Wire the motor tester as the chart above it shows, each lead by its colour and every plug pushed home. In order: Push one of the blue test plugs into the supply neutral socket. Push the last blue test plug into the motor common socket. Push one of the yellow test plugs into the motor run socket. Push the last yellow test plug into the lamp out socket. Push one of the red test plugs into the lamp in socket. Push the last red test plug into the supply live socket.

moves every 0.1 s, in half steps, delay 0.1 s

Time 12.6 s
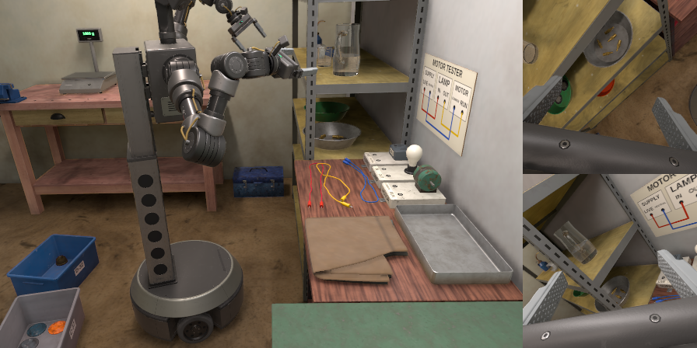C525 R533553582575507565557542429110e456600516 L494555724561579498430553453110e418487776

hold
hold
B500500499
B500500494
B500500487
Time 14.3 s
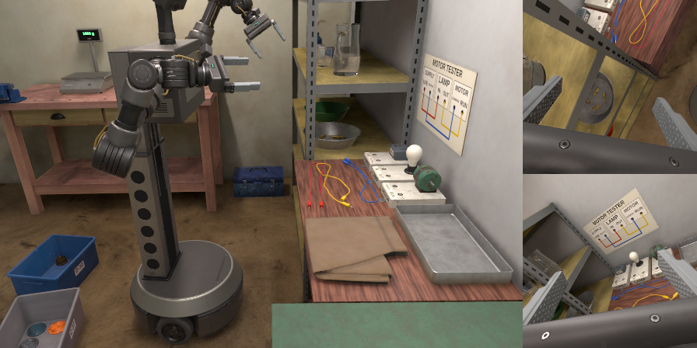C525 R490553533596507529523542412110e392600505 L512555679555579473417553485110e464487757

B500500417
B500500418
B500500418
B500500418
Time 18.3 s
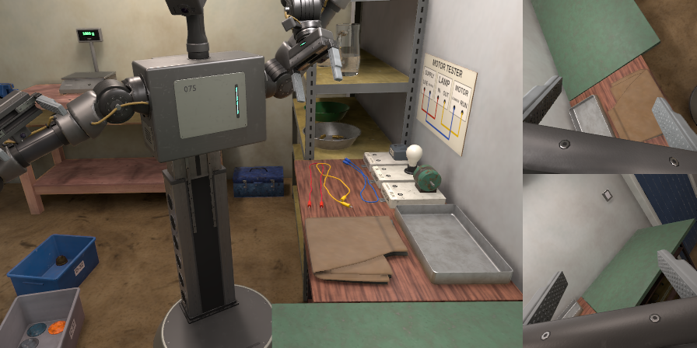C525 R402553412580507440443542429110e322599474 L533555480511579440439553558110e567487566

B544500499
B537500499
B531500499
B523500499
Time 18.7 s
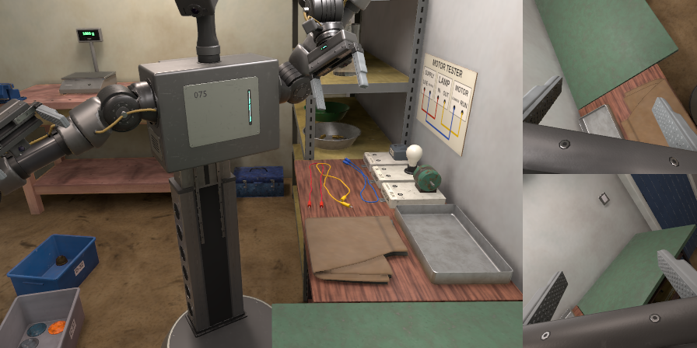C525 R411553395580507440443542429110e330599457 L542555462511579440439553559110e576487549

B516500500
hold
B502500502
B500500507
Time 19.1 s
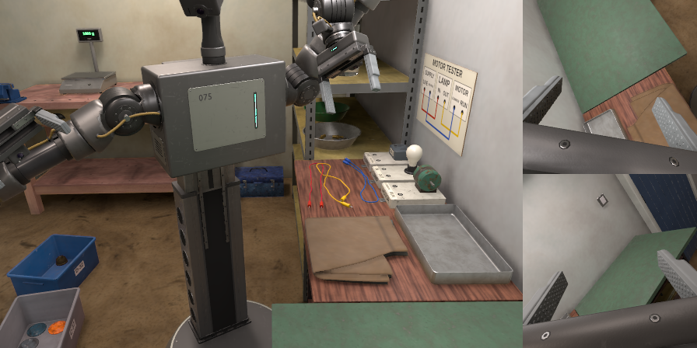C525 R414553388579507440443542429110e334599450 L545555456511579440439553559110e580487542

B500500514
B499500520
R506500497 B500500526
B500500532
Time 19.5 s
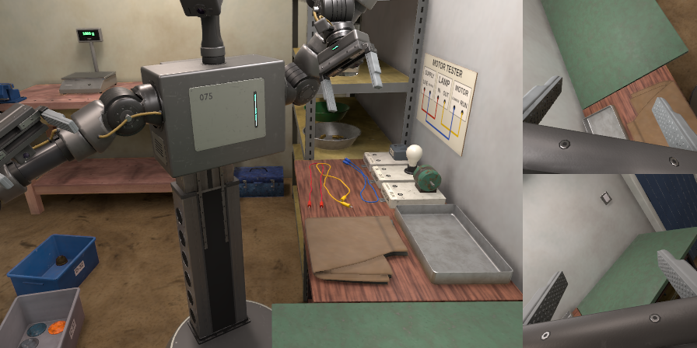C525 R419552387582507443445542427110e337599446 L548555459513579440437553556110e579487546

L502500502 B500500537
R500500502 B500500543
B500500548
R502500500 L502500502 B500500553
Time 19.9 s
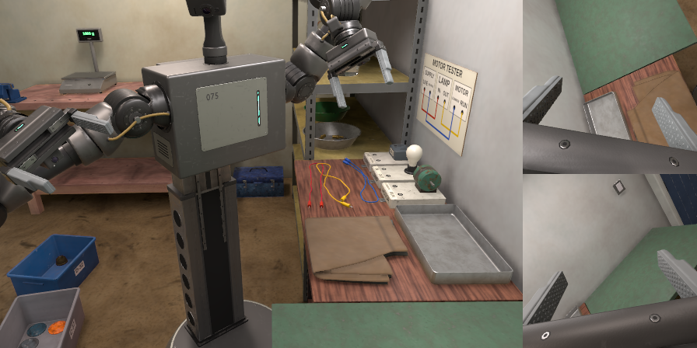C525 R436552383587507452453542422110e348599433 L556555469520579442431553549110e578487559

B500500557
R502500500 B500500563
B500500567
B500500570
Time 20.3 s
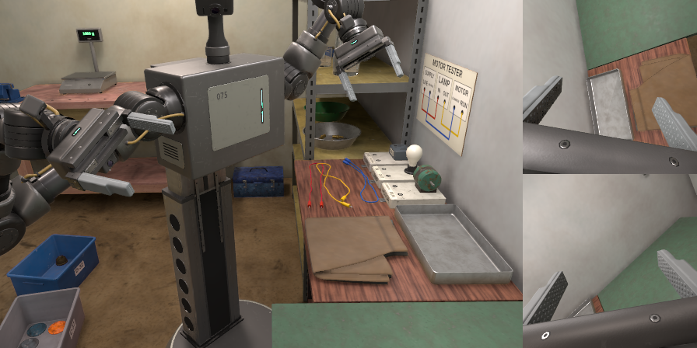C525 R464553381594507468468542415110e368599415 L567555487529579446424553536110e573487579

B500500573
B500500576
B500500578
R501498503 B500500581
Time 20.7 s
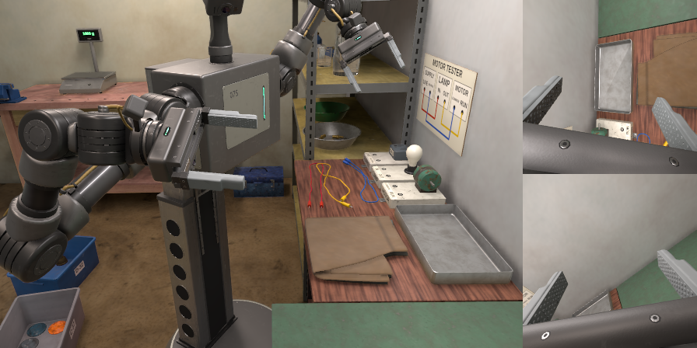C525 R498553386599507489487542410110e397599398 L575555511541579454418553519110e561487603

R501498503 B500500582
B500500584
B500500584
B500500585
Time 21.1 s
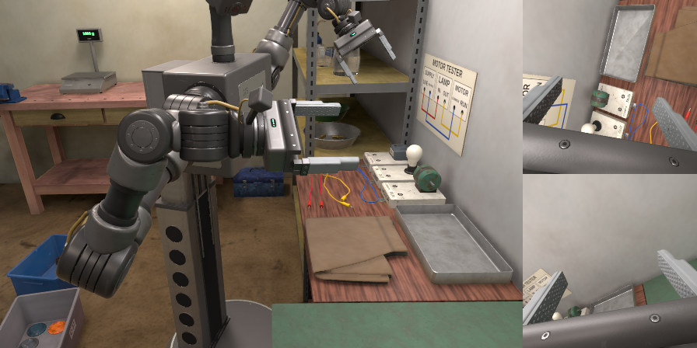C525 R535552400599507514510542410110e434599386 L579555541551579465415553498110e542487626

B500500586
B500500584
B500500583
B500500583
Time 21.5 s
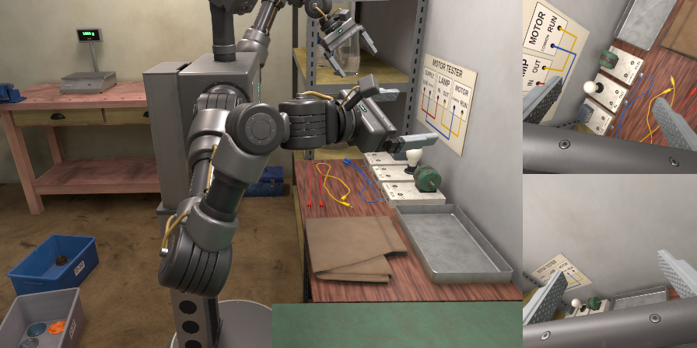C525 R564552420593507536530542414110e474599384 L575555567557579478418553479110e517487644

B500500579
B500500578
B500500576
B500500573
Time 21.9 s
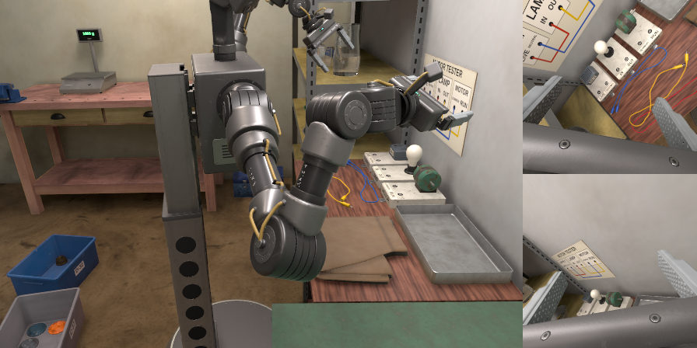C525 R590552449581507558550542424110e511599392 L565555594561579492426553460110e490487654

B500500568
B500500564
R499500498 B500500560
B500500556
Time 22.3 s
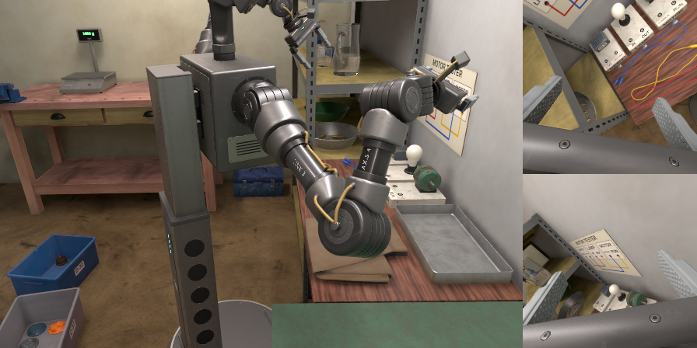C525 R608552482565507575567542438110e541599406 L548555617561579507438553443110e465487658

B500500550
R498500498 B500500546
B500500540
B500500534
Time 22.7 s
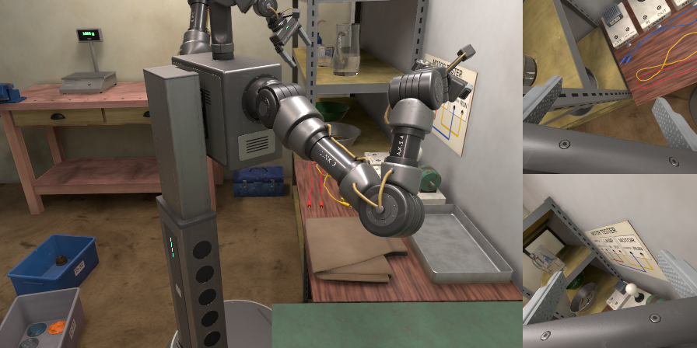C525 R614552504554507584575542448110e561599420 L536555629559579516446553435110e446487657

L500500498 B500500529
R500500498 B500500523
L502500498 B500500517
R500500496 B500500510
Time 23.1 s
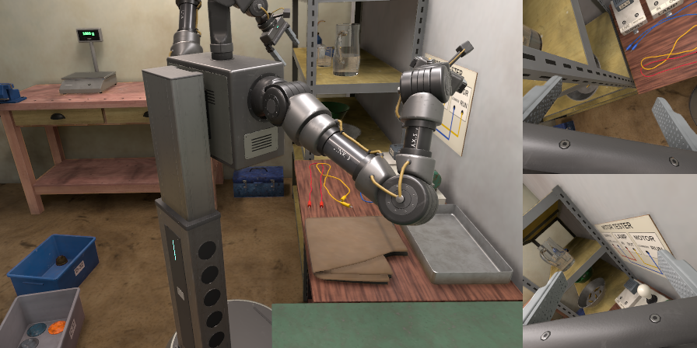C525 R617553520545507589580542457110e571599429 L526555636557579522454553429110e436487655

hold
hold
hold
hold
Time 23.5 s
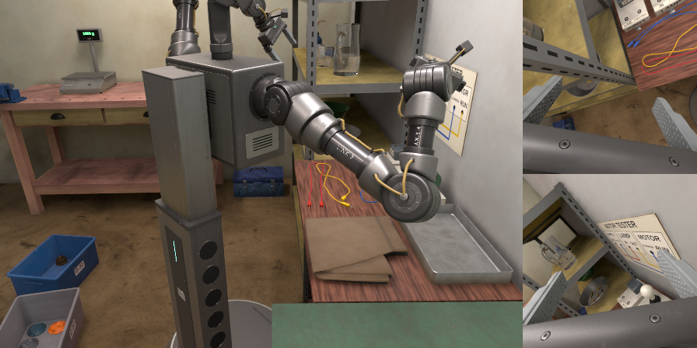C525 R617553522543507590581542458110e573600431 L525555637557579523455553428110e434487654

hold
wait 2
R502504504
R504508508500498502500
R504512514500496502500e508508510
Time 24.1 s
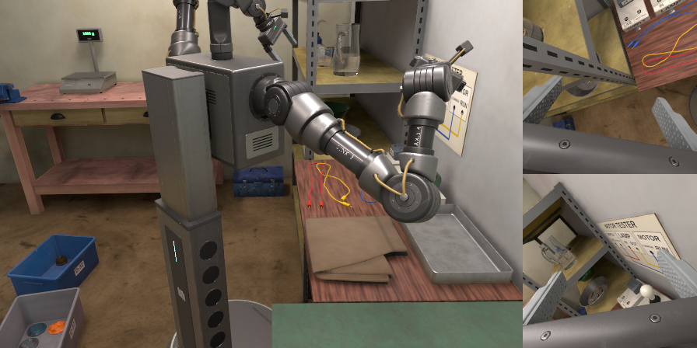C525 R617553523543507590581542458110e573600431 L525555637557579523455553429110e434487654

R505516520500494502500e512510516
R505520526498492504500e515512520
R507524532498490504500e515512522
R507528538498488504500e517514524
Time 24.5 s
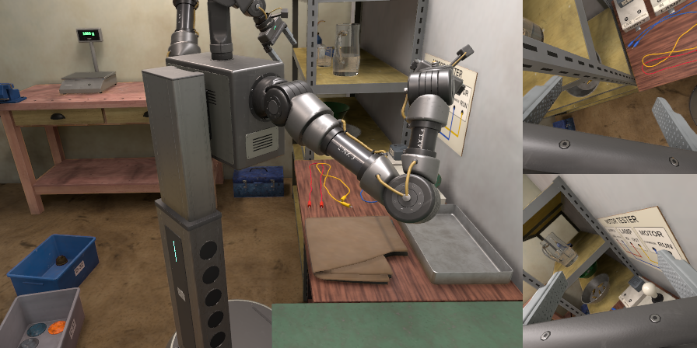C525 R618556526539508592581543461110e575601434 L525555637557579523455553429110e434487654

R505532544498488504500e521516531
R503534552498486504500e523516535
R500536560496484504500e527514539
R498538568496482502500e529512543
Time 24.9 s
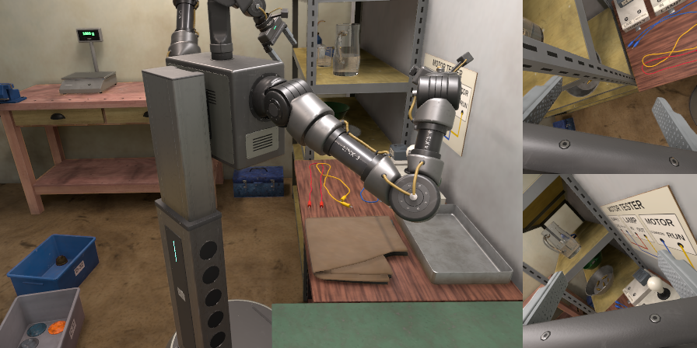C525 R620562535531511594583545468110e579605440 L525555637557579523455553429110e434487654

R494540574494480502500e531512547
R488542580494478502500e533508551
R482542586492476500500e535506555
R478542591492474498500e536502559
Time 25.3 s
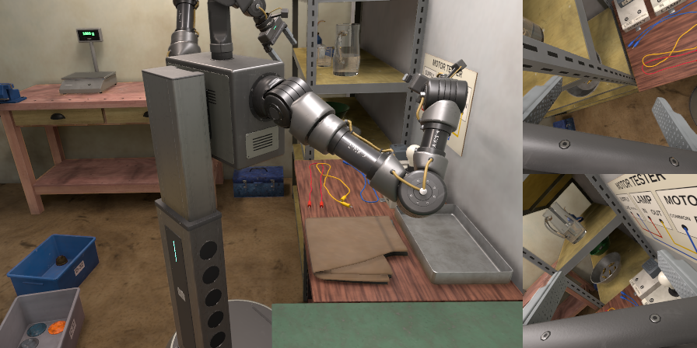C525 R619570550517515597586545478110e585607450 L525555637557579523455553429110e434487654

R472542593490474496500e538496561
R465546595488474494500e538490561
R459546595486472492500e538486565
R456546591484472490500e536480565
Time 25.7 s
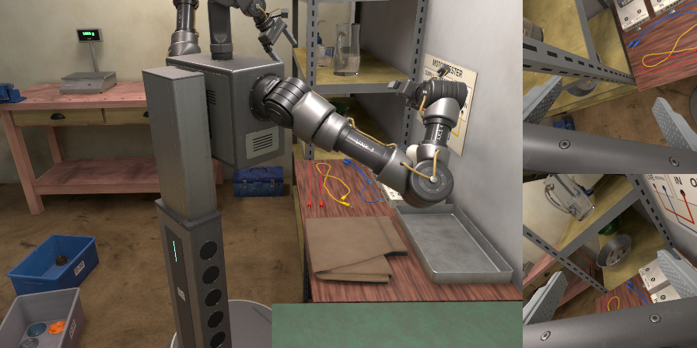C525 R613579569500521598591542491110e593606462 L525555637557579523455553429110e434487654

R452546587484472490500e534474565
R452548581482472488500e532472563
R452550575482472484500e532466563
R454552567480474481500e530460559
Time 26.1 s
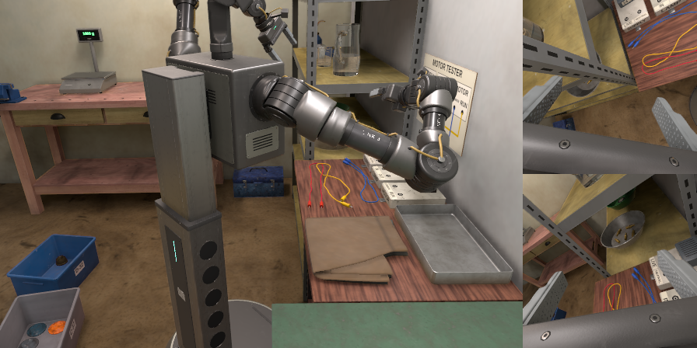C525 R604589587482533593594534506110e600602476 L525555637557579523455553429110e434487654

R456554557480476481500e527456557
R463552547480478481500e523454553
R469552539481478479500e519456549
R475552531481480479500e519450551
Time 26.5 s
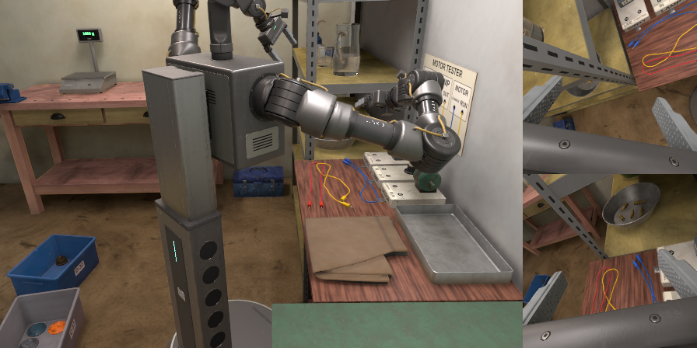C525 R595600600472548583595524519110e606593487 L525555637557579523455553429110e434487654

R483550524481482479500e515452542
R492546516481484479500e511454536
R496542508483486480500e509456532
R500538504482488482500e507456528
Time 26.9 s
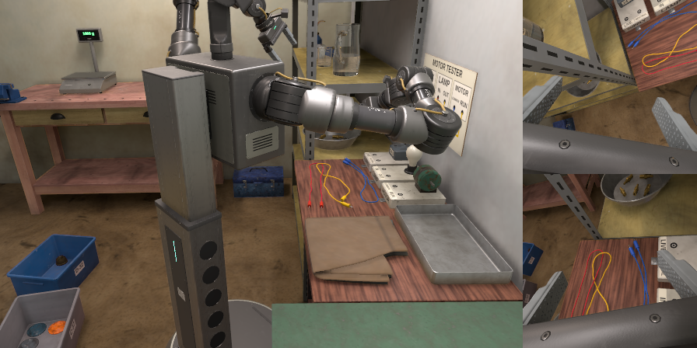C525 R591610605470562572595513529110e609584496 L525555637557579523455553429110e434487654

R504534500484490482500e505460524
R508530498486492484500e503466520
R510526496488492486500e504466518
R510520496490494490500e502472512
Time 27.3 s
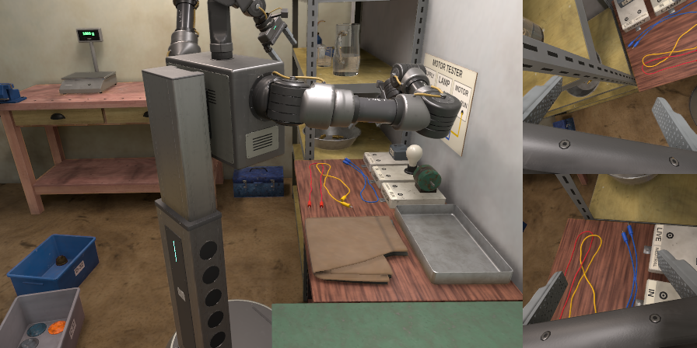C525 R592617606473573563593504535110e610576502 L525555637557579523455553429110e434487654

R508512496492496492500e502478512
R506508496494496494500e500488508
R504504498e500490504
Re500498502
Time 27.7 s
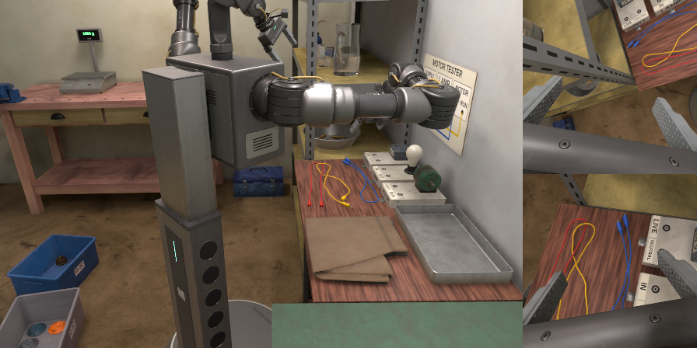C525 R594621605476578557592500539110e610571504 L525555637557579523455553429110e434487654

hold
hold
R500514512500500498460
R497530528498502498460
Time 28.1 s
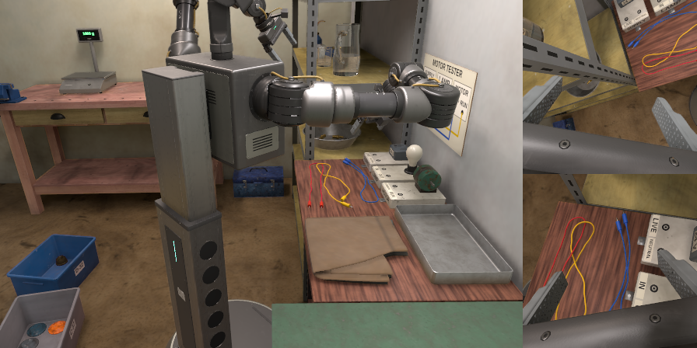C525 R594621605476579557592500539110e610571504 L525555637557579523455553429110e434487654

R495550548498502500460
R496560564498502500460
R496574576498500498460
R496580582498500498460
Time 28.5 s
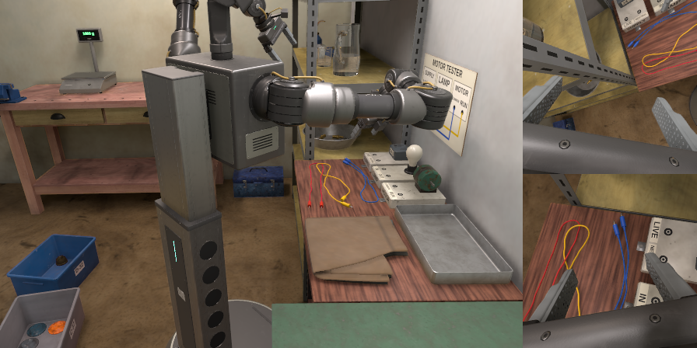C525 R593630613476579556592501538076e609575513 L525555637557579523455553429110e434487654

R494582582498502498461
R494576578498502498500
R494566568498502498500
R497554556498502498500
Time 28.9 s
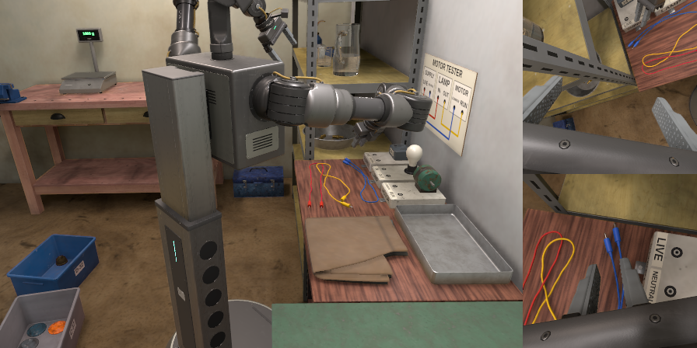C525 R592646630477581554592500538022e603583531 L525555637557579523455553429110e434487654

R497542542
R497528530
R500514516
hold
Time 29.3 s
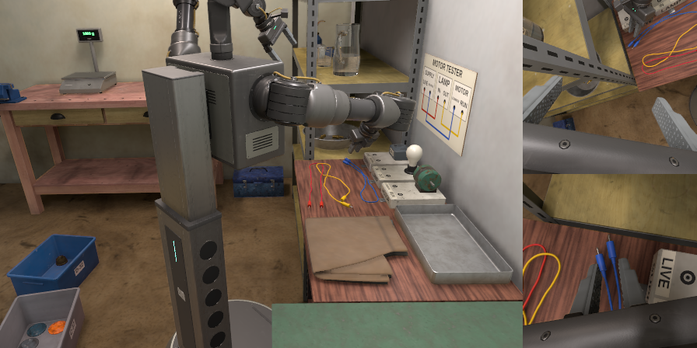C525 R592655639478582554593500537022e598587542 L525555637557579523455553428110e434487654

hold
hold
R496504512500500500496
R491512526
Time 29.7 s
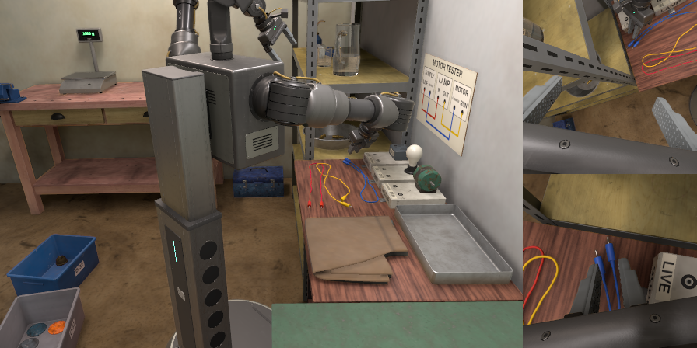C525 R592656640478581554593500537022e597587543 L525555637557579523455553429110e434487654

R485520538
R485526540
R487530534
R491534522500502498500
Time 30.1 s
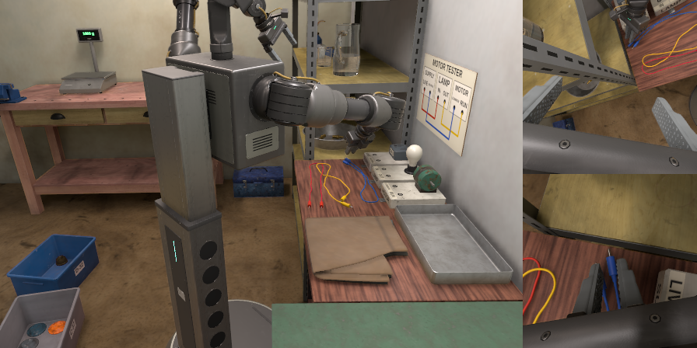C525 R589660646478581554593500538018e592588550 L525555637557579523455553428110e434487654

R496532512
R500526506
R500520502
R500516500
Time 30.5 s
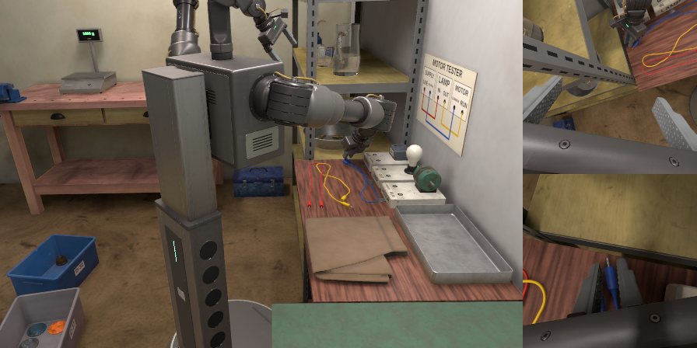C525 R588666650479582554593500537018e588591555 L525555637557579523455553429110e434487654

R500510496
R502504494
R504500490
R506502488
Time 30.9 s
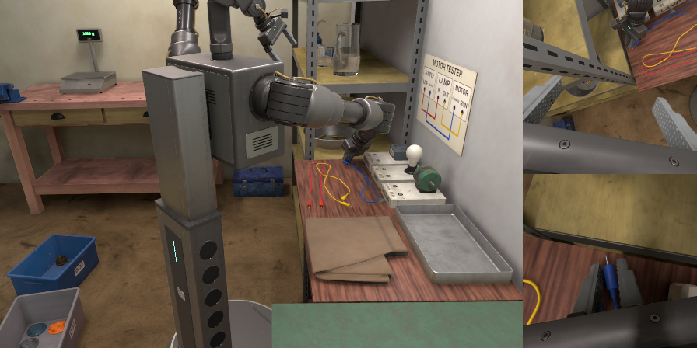C525 R588668649479582554593500537018e588593554 L525555637557579523455553428110e434487654

R504504488
R502504492
hold
hold
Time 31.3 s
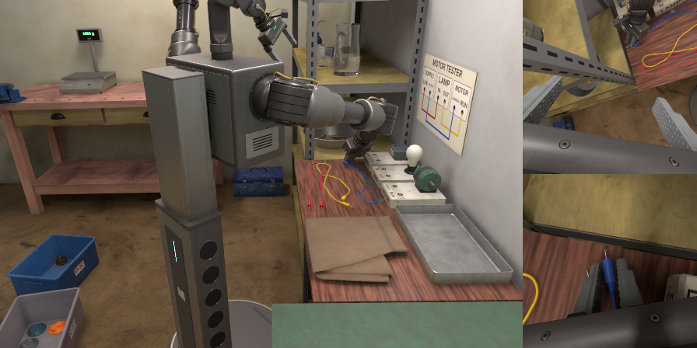C525 R589669647479582554593499537018e589593552 L525555637557579523455553429110e434487654

R500502498500500500482
hold
hold
hold
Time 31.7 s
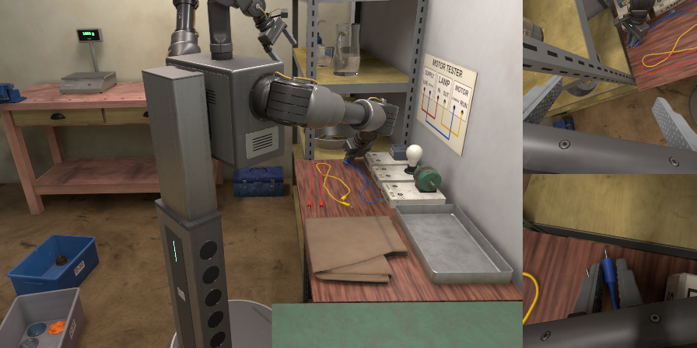C525 R589669647479581554593500537012e589593552 L525555637557579523455553429110e434487654

hold
hold
hold
hold
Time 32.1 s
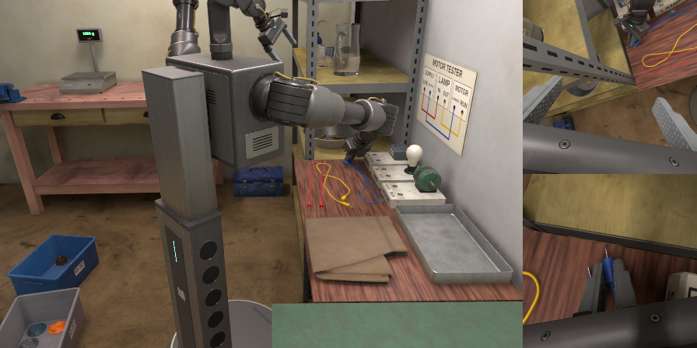C525 R589669647479581554593500537011e589593552 L525555637557579523455553429110e434487654

hold
R502482500498502500500
R502460500498508504500
R504440498498526512500
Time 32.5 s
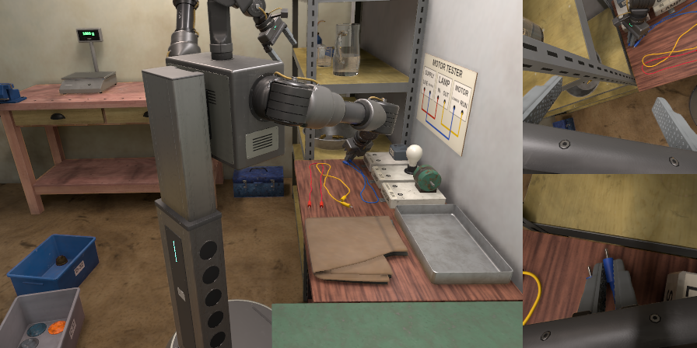C525 R589666647479582554593500536011e590593552 L525555637557579523455553429110e434487654

R504436494497546522500
R506438492497562532500
R508444490497572538500
R510450488499578542500
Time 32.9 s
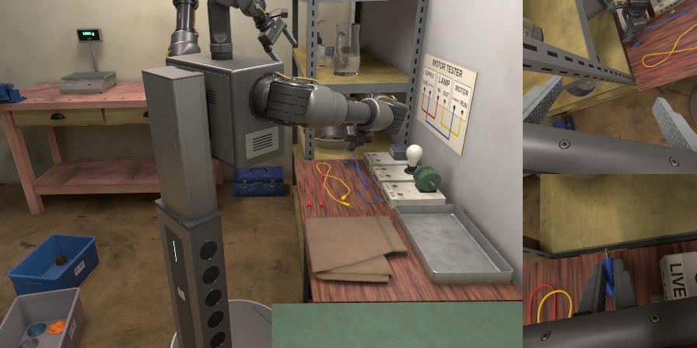C525 R590654646485580558599517502011e594590546 L525555637557579523455553429110e434487654

R512452488501578542500
R512458486503578542500
R514460484503578542500
R514466482505578544500
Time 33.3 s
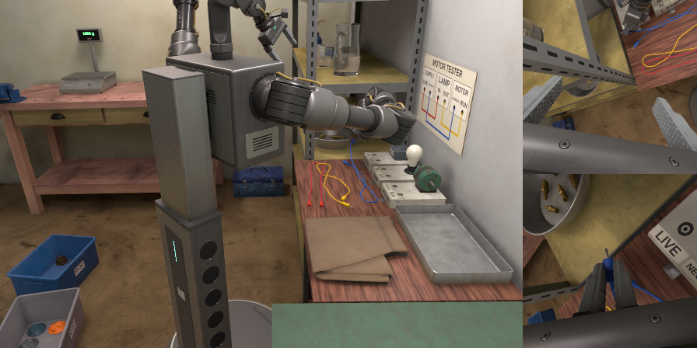C525 R593645643496577564576544452011e597595538 L525555637557579523455553428110e434487654

R516468482509576544500
R519474480511576544500
R521476481513576544500
R519480480515576544500
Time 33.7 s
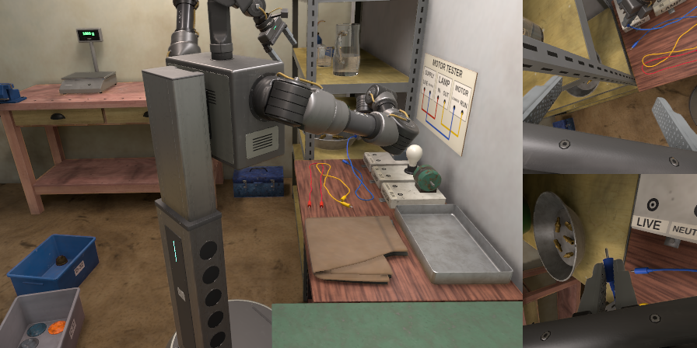C525 R597638639509573568525564428011e597600533 L525555637557579523455553428110e434487654

R519484480517576544500
R521488481519574545500
R521490481521574545500
R521494479523574545500
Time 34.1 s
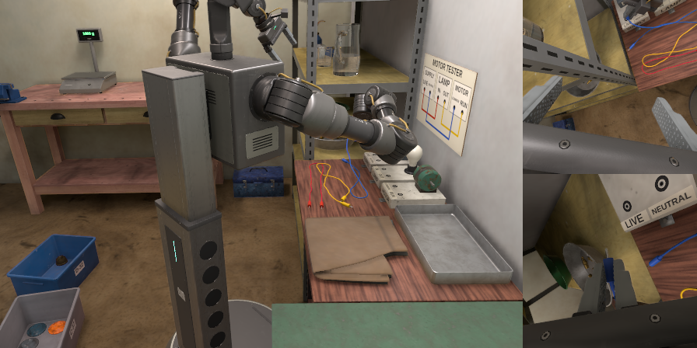C525 R601635635522570568467571438011e596606529 L525555637557579523455553428110e434487654

R521498479525574543500
R523504481529574541500
R520508483531572541500
R523512481533572541500
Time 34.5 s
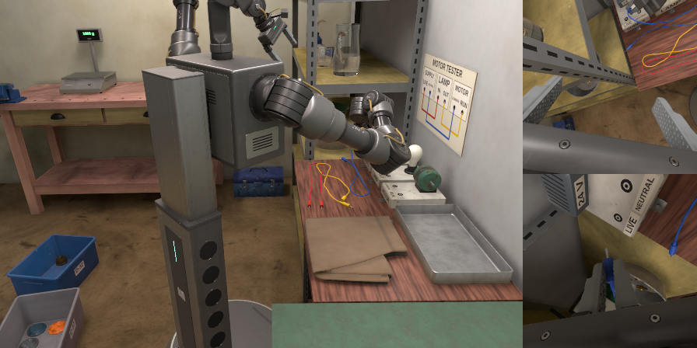C525 R605635631537566565424562480011e592614528 L525555637557579523455553429110e434487654

R520514483535572539500
R520520483539572537500
R520524485541570535500
R518526486541566531500
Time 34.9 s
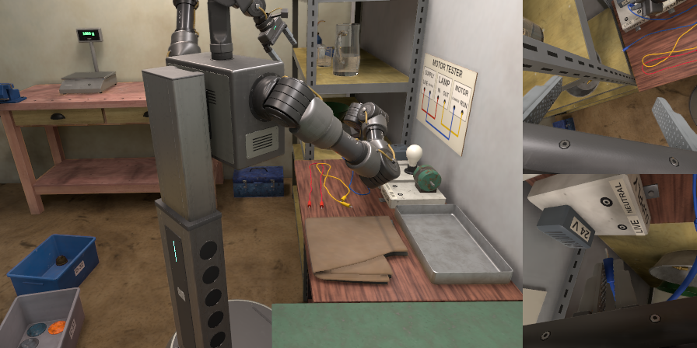C525 R610639627551562559414536536011e584625526 L525555637557579523455553428110e434487654

R516528486539562529500e511496476
R516534488535552523500
R518538492528540517500
R516540494518524510500
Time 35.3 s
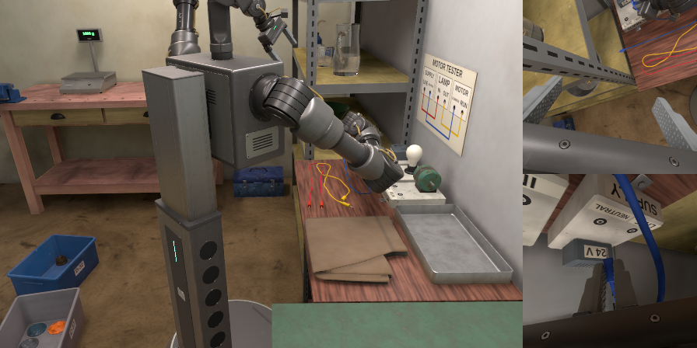C525 R613645625562558552433507574011e585626521 L525555637557579523455553429110e434487654

R512534496508510504500
R506522498
hold
hold
